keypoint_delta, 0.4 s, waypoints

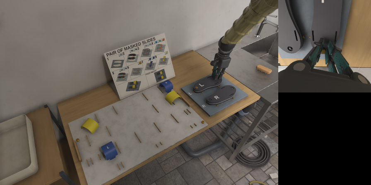R 440 787 890, 0 100 0, -23 0 97, 15. Base. Camera 853, -5 71 70, 100 7 0

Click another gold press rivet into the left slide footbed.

R500499499498500505500500496 B500500500
